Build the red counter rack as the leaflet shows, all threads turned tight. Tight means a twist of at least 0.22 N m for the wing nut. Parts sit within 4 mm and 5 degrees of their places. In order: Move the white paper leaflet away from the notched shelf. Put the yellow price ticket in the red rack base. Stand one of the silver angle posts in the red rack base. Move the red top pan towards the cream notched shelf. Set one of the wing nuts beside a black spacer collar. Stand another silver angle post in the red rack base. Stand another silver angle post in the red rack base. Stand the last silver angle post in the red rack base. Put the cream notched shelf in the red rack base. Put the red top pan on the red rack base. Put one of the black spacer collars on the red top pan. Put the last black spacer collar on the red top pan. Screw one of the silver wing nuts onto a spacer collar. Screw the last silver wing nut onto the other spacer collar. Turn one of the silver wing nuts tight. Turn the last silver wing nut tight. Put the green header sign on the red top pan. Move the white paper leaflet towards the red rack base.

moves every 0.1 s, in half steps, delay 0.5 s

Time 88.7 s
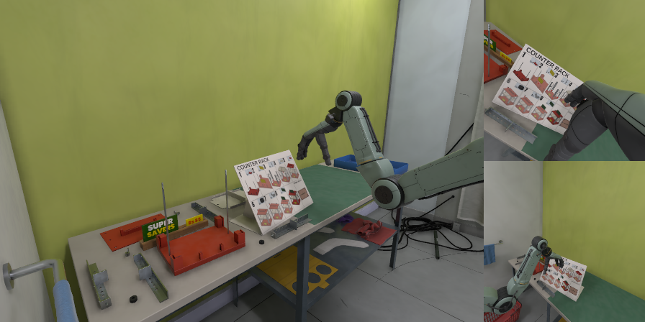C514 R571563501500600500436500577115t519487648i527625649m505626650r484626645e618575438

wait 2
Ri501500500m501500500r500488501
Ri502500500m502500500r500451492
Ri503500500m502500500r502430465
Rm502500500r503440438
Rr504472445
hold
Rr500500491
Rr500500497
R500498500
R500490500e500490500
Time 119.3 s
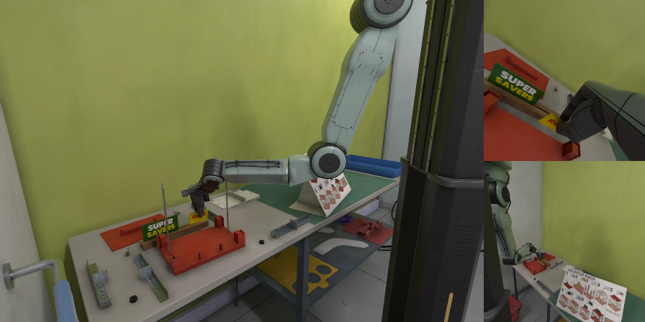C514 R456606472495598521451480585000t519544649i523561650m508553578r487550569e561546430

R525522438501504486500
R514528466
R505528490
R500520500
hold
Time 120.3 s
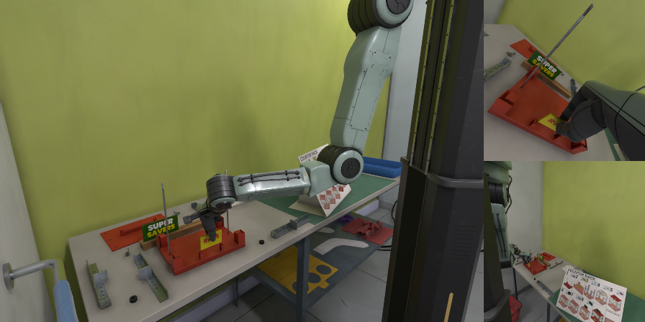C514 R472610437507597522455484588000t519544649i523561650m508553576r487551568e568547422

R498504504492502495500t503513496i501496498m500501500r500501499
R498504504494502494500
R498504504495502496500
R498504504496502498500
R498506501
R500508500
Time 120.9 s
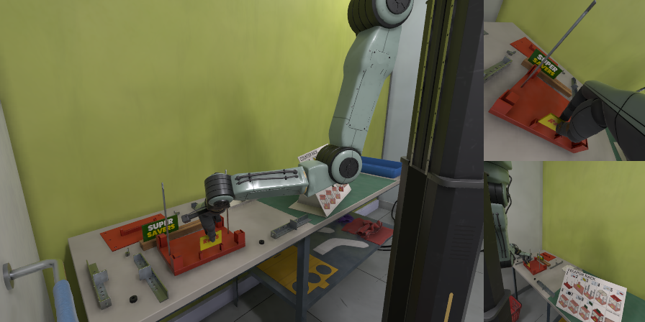C514 R471610437509598519456487589000t519544649i523561650m508553576r487551568e567547422

R500510500
R500510500
R500510500
R500510500
R500510500
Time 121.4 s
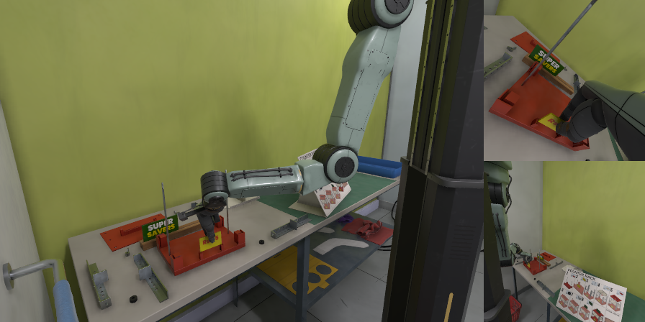C514 R471612438512598514457492590000t520544649i523561650m508554576r487552567e564546422

R500508500
R500510500
R500510500
R500510500
R500510500
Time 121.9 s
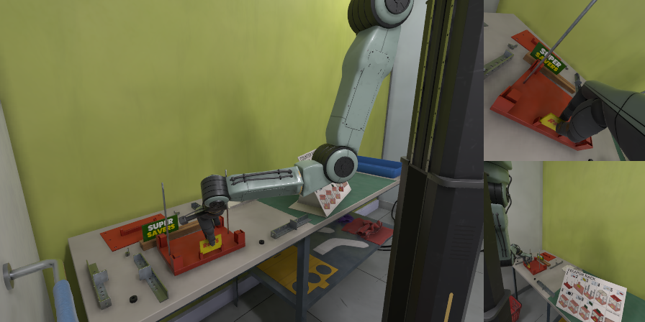C514 R471615438512598515457492590000t520544649i523561650m508554576r487552567e564546422

R500510500
R499508498
hold
R500500500
hold
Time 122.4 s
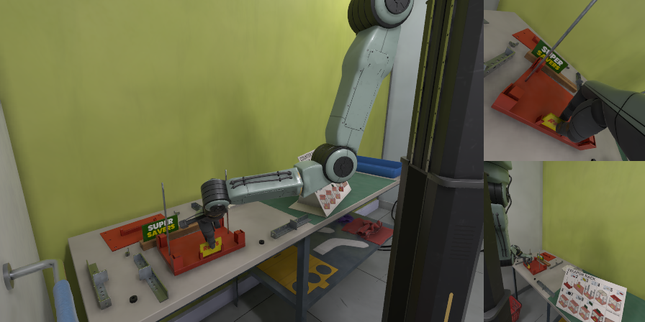C514 R471617438512598515457492590000t520544649i523561650m508554576r487552567e564546422

hold
hold
hold
hold
Rt502507498i500498499
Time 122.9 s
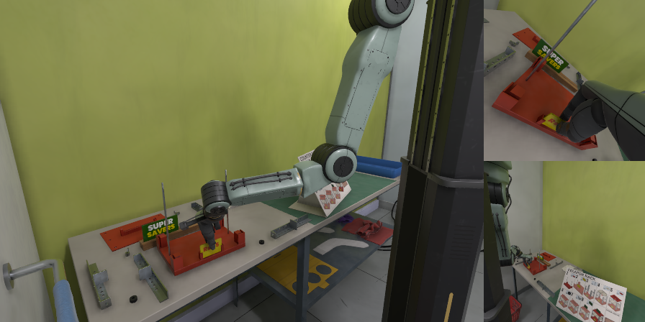C514 R471618438512598514457492590000t520544649i523562650m508554576r487552567e563546422

R499502498t500501500i500500501
Rt500499500i500501500
R500500500i500501500
R500498500t500499500
R500494500t501499500i500501501
R499474498t501495500i500504501
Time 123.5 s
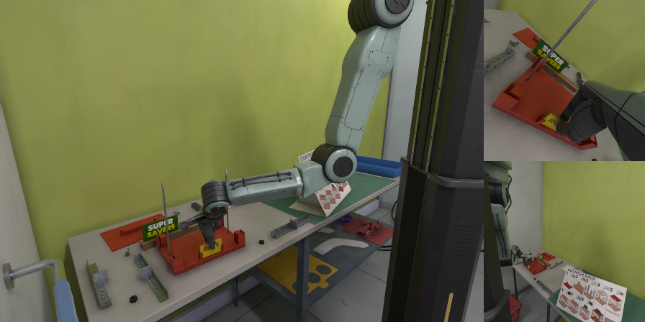C514 R471618438512598514457492590000t520544649i523562650m508554576r487552567e564546422

R496450500499498498500t501493499i499509500m500499506r500498505
R478426506494486499500t500491500i498512500m500498509r500496508
R458406516492472498500t499490500i497516500m500498509r500498509
R443396526490460499500i498509499m499500507r500499507
R433398529488452500500t500497500m500499504r500500505
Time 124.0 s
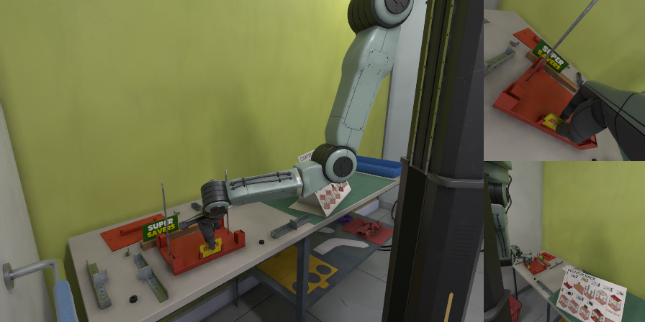C514 R471618438512598514457492590000t519542649i523564651m508554576r487552567e564546422

R429402530488448503500m500500503
R428404528489444505500t500502500
R425406523493440507500t500503500
R423408517494438509500
R419408510495434510500
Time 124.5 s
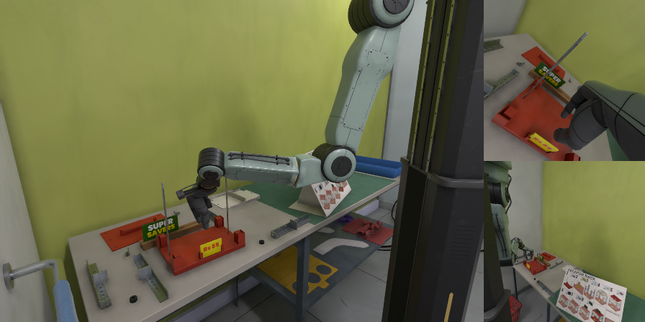C514 R463596440510599511440497580016t519530649i520579651m508552586r487549577e563546424

R414410501494432513500
R412416491494432513500
R413424481493432516500
R422434475493438516500
R434444477495448515500
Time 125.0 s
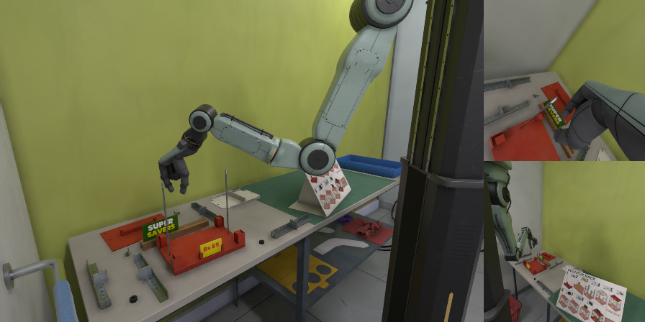C514 R442569447502600505407500537015t520532649i520580650m508552589r487548579e551542430

R451456478497458514500
R465470481496470509500
R479484489496482505500
hold
hold
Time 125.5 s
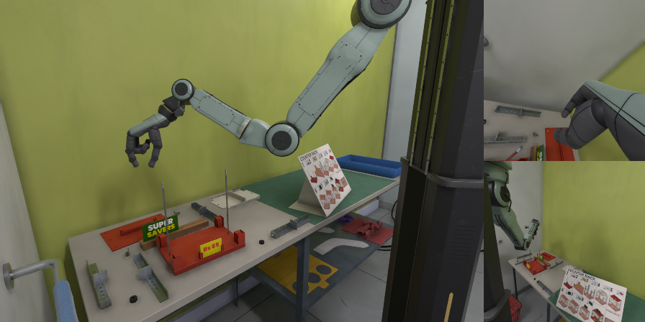C514 R418547444488599498404488475014t520532649i520580650m508552589r487548579e529529440

hold
hold
R501502497
hold
hold
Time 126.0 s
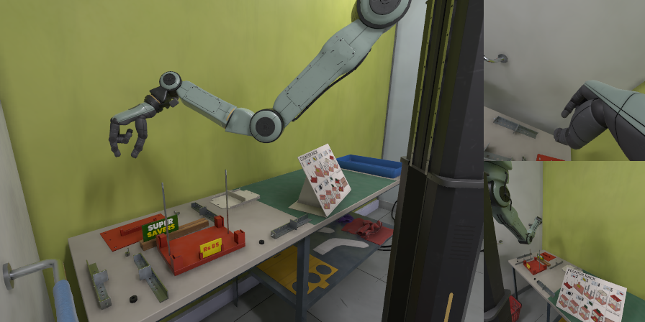C514 R409539440482598492415480452014t520532649i520580650m508552589r487548579e520521444

hold
Ri500501500
Rt500492501i500511502m499501507
Rt499477502i501525502m498511534
Rt500467501i508536500m498542555
Rt501467498i508532497m498565549
Rt501475497i507517498m501556525
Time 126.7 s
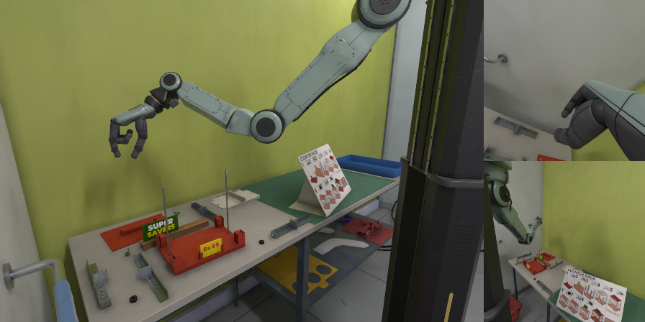C514 R409539440482598491414480452014t520532649i520580650m508552589r487548579e520522444

Rt500486497i504509498m502535505
Ri503504499m502515500
hold
hold
R500504500
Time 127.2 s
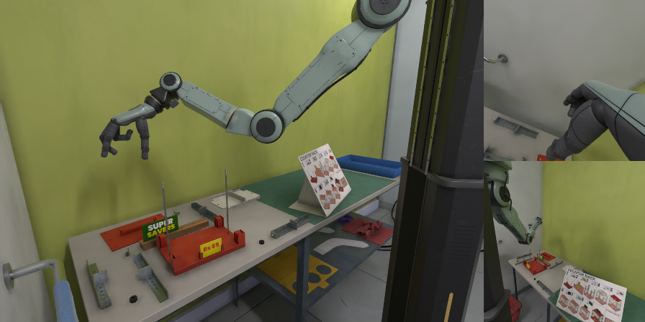C514 R409540440482598491414480452095t520497650i527619650m506602649r487548579e520522444

R500512500e502512499
R500520500e502522499
R500528500e500532500
R500536500e500538500
R500544500e502544499
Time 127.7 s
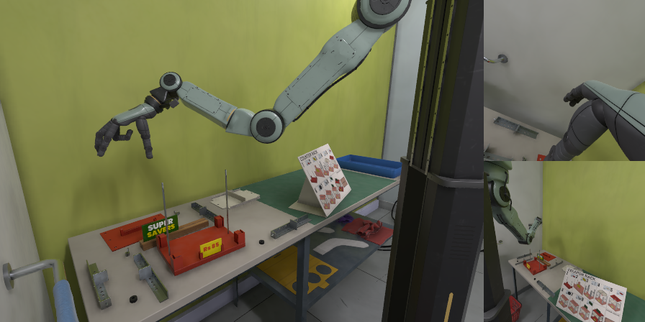C514 R409540440482598491414480452115t519487647i531625649m508626650r487548579e520522444

R500550500e503546498
R500552500e503546498
R500548500e503544498
R500542500e502542499
R500540500e502542499
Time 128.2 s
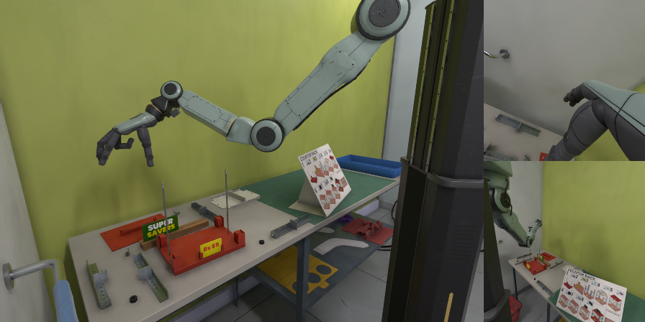C514 R409548440482598491414480452115t519487647i531625649m508626650r487548579e520528444

R500538500e500542500
R500538500e500542500
R500542500e502542499
R500540500e502540499
R500540500e502540499
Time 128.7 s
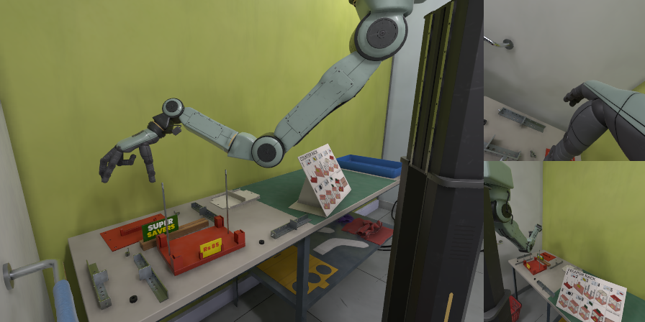C514 R409561440482598491414480452115t519487647i531625649m508626650r487548579e521540444

R500538500e500540500
R500540500e500542500
R500540500e500542500
R500542500e502542499
R500540500e502542499
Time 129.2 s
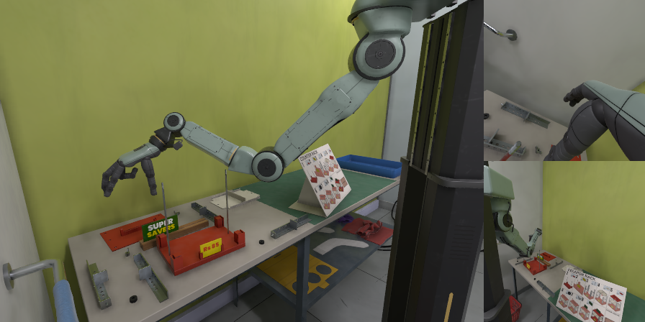C514 R409572440482598491414480452115t519487647i531625649m508626650r487548579e521552444

R500542500e502542499
R500538500e500542500
R500542500e502544499
R500542500e502544499
R500542500e502542499
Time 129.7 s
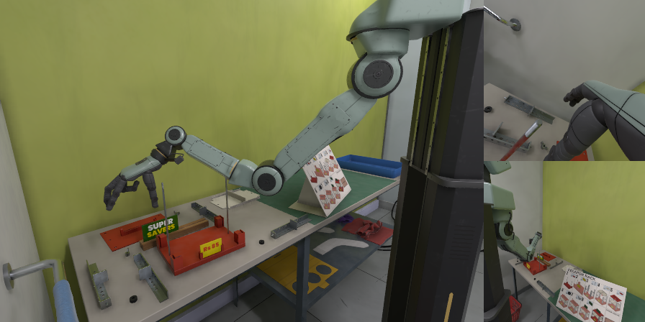C514 R409584440482598491414480452115t519487647i531625649m508626650r487548579e521563444

R500538500e500540500
R500532500e498538501
R500522500e498532501
R500512500
hold
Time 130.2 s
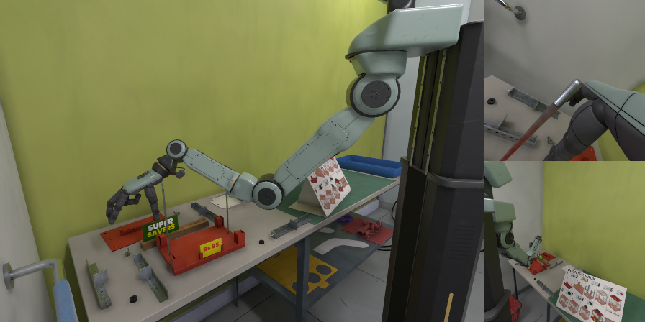C514 R409596440482598491414480452115t519487647i531625649m508626650r487548579e521575444

hold
R502502499
hold
hold
hold
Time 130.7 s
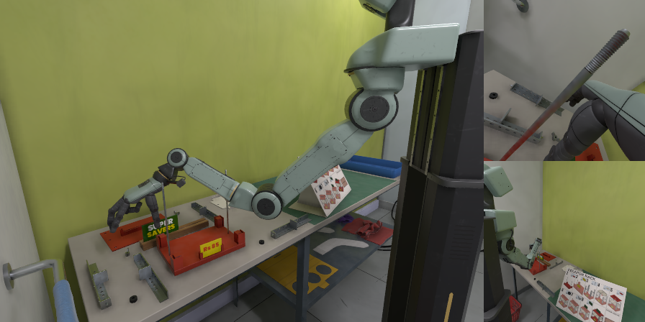C514 R409602440482598491414480452115t519487647i531625649m508626650r487548579e520584444

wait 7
R508514490499492494500t500504501i500497501m500499500
R516526481495486489500t500509501i500493501m500496500
R520530476492484484500t500511501i500490501m500493500
R521526473487484480500t500512500i500490500m500490500
R521522473483486480500t500511500i500490500m500489500
R522520475481486481500t500511500i500490500m500489500
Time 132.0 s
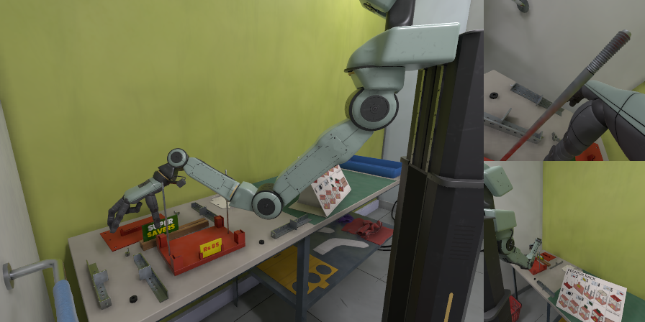C514 R409602439483598491415480452115t519487647i531625649m508626650r487548579e520584444

R522518475481488481500t500511500i500490500m501489500
R522520475481492481500t500511500i500490500m501489500
R520532479485494483500t500511500i500490500m500489500
R516538483488496488500t500510500i500489500m500489500
R510534489t500509500i500489500m500489500
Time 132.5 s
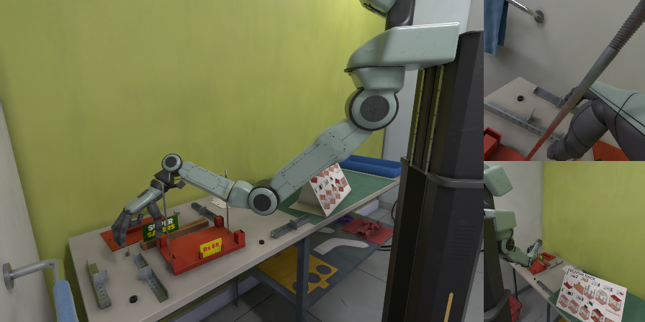C514 R416610431501598479420488441088t520504649i531610650m508613650r487548579e517581445

R504528495t500508500i500489500m500489500
R501518497t500508500i500489500m500489500
Rt500509500i500494500m500489500
Rt500502500i500494500m500495500
R500500500t500503500m500495500
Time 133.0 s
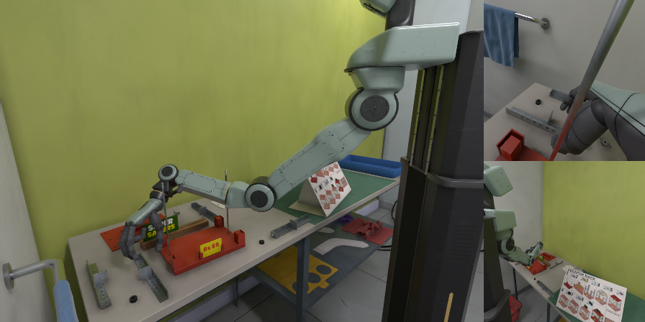C514 R422618425517592466423491437055t520521649i531593650m508596650r487548579e515578446

Rt500501500m500499500
Rt500506499i499497499m500497499r500500499
Rt500502500i500500499m500499500r500500501
Rt500501500
Rr500500501
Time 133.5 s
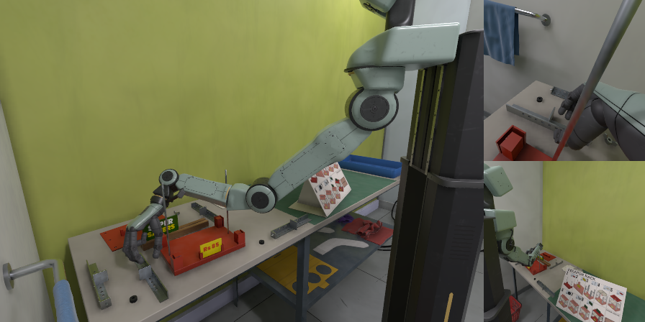C514 R422621425517592466423491437031t520530649i531580650m508581650r487548579e516579446

R501498502
hold
hold
hold
R501514497499500498500t500503500i500498501m500496500
R501526494t500505500i500497501m500495500
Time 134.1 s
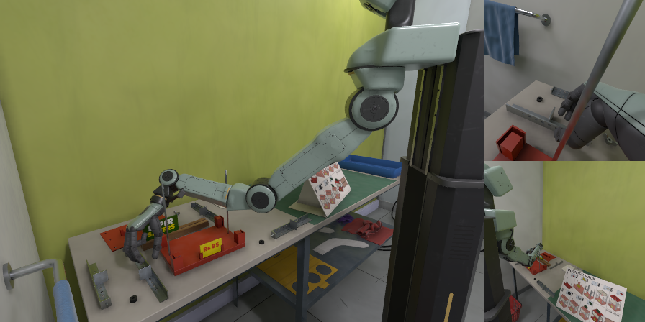C514 R422621425517593466423491437026t520533649i531579649m508579650r487548580e516579446

R501530494i500496500m500495500
R502528496t500504500i500494500m500495500
R502520496t500504500i500494500m500495500
R502510499t500504500i500494500m500494500
R500504500t500504500i500494500m500494500
Rt500504500i500494500m500494500
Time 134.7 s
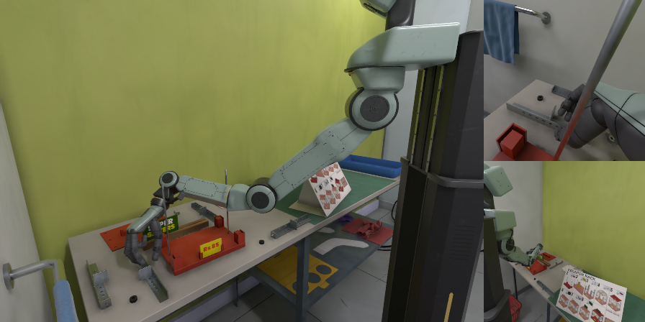C514 R422623424517592465423491437021t520536649i531577650m508576650r487548580e516579445

Rt500504500i500494500m500494500
Rt500504500i500495500
Rt500505500i500498499m500499499
Rt500505498i499496498m499497498r500500499
Rt501511496i498493497m499494497r500500496
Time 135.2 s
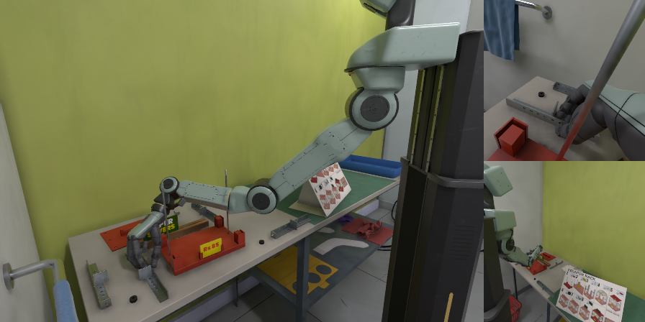C514 R422627424517592465423491437007t520542649i531569650m508568650r487548580e516580445

Rt501516494i497490496m499491496
R501500502r500500496
R500478500r500500497
R498450501t502513495i499493497m499494497r500500497
R490428511504506502500t501511496i499494498m499495498r500500497
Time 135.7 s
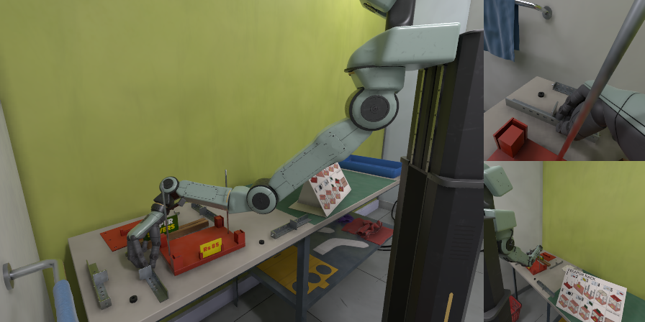C514 R422627423517592465423491437000t520546649i531565650m509565650r487548580e516580445

R486420523510514501500t501512496r500501497
R480418533514522501500t502514496i498493498m500494498r500501497
R477418542520530502500t502515495i498492497m500493497r500501497
R484422554524542501500t502516494r500501497
R495428561525550503500i498491496
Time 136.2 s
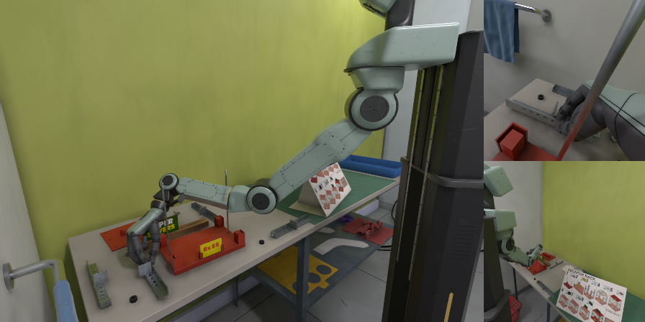C514 R422623424517592466423491437000t519546648i531563650m508563649r487549574e516579445

R515440566524554504500r500501498
R531450570519556505500
R548462578515558505500
R567472586511556507500
R578482588505552509500
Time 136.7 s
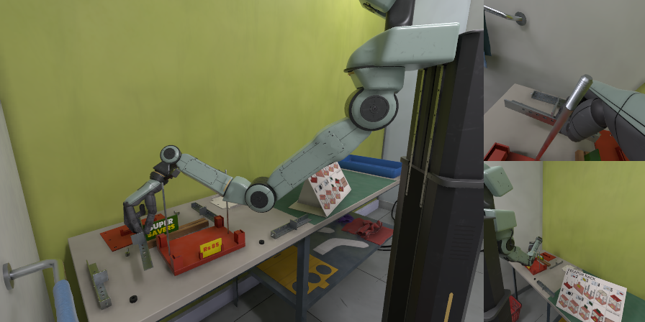C514 R417601435508597478409498459000t520546648i531563650m509563650r487550569e515579445

R583490585500546507500
R586498583497540507500
R591506583494536506500
R593512583493532504500
R597516581493530504500
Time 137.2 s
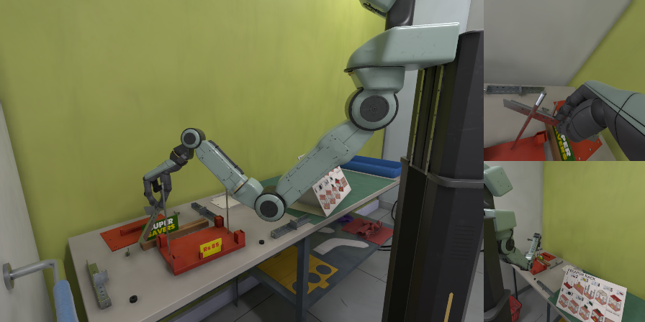C514 R427588456494600493401495511000t520546648i531563650m509563650r487551567e524587444

R601520576491530505500
R603524573491530505500
R605528572491530505500
R606532569491530505500
R605536564494530506500
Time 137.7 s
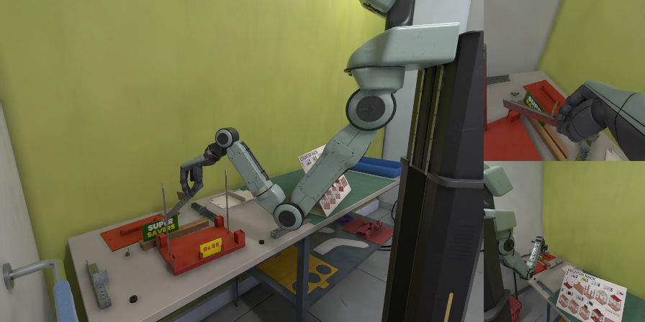C514 R450587479484598493413489548000t520546648i531563650m509563650r487551567e541598449

R608538561494530506500
R608540558491530505500
R606544557491530505500i498493497r500501500
R602550555494530506500
R596556549496528505500
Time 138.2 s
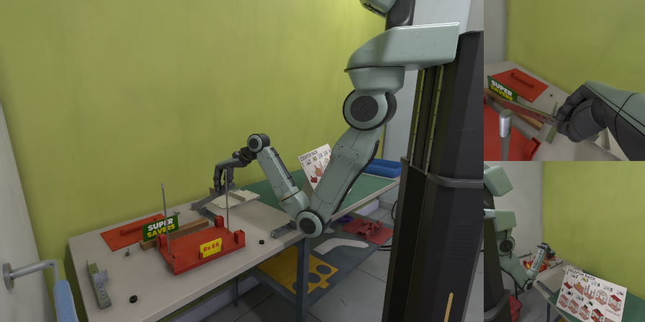C514 R478593499474596491431489572000t520546648i531563650m509563650r487551567e562606449

R576560536497522502500
R551562522497516502500
R526556512
R510544505
R501524502
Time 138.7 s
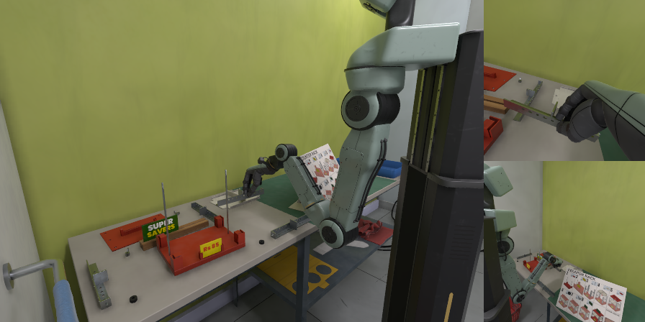C514 R507604516465593493455490589000t520546648i531563650m509563650r487552567e580610439

R499508498
hold
R500500500
hold
R501510502501502502500
